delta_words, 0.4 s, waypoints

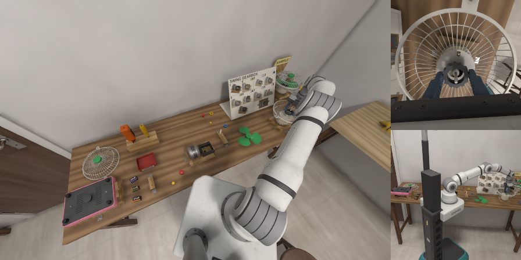R 637 654 601, 0 100 0, 62 0 -78, 49. Base. Head 17 56. Camera 795, 0 82 57, 100 0 0

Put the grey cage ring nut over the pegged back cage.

R down 19 near 1 tipaway 0 close 10 B500500500
